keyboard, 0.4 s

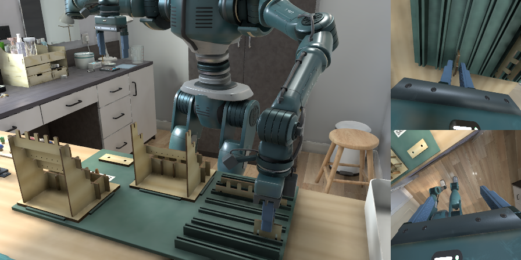R -283 175 1148, 0 100 0, -79 0 61, 110. L 145 427 553, -1 100 0, 38 0 92, 17. Base. Camera 487, 0 38 93, 100 1 0

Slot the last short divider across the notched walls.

L> x17
